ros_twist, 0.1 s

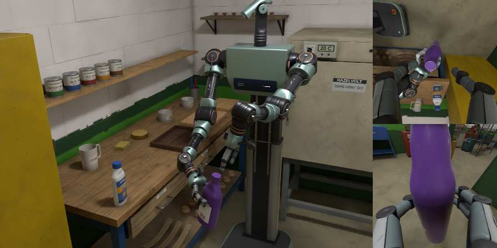R 661 -21 89, 48 78 -41, 87 -47 13, 54, tips 0 -37 145, 12 34 147, -12 34 147. L 669 57 286, 2 -29 -96, 100 2 1, 66, tips 0 42 146, 12 -41 147, -12 -41 147. Camera 1876 536 947, -82 -45 -35, -46 89 -4

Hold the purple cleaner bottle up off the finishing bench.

right_twist: {linear: {x: 0.013, y: 0.028, z: -0.002}, angular: {x: 0.00, y: 0.00, z: 0.00}}
right_gripper: {position: 0.039}
right_thumb: {thumb_x: 0.000, thumb_y: 0.000, thumb_z: 0.000}
right_index: {index_x: 0.000, index_y: 0.000, index_z: 0.000}
right_middle: {middle_x: 0.000, middle_y: 0.000, middle_z: 0.000}
left_twist: {linear: {x: -0.002, y: -0.018, z: -0.084}, angular: {x: 0.00, y: 0.01, z: 0.04}}
left_gripper: {position: 0.065}
left_thumb: {thumb_x: 0.000, thumb_y: 0.000, thumb_z: 0.000}
left_index: {index_x: 0.000, index_y: 0.000, index_z: 0.000}
left_middle: {middle_x: 0.000, middle_y: 0.000, middle_z: 0.000}
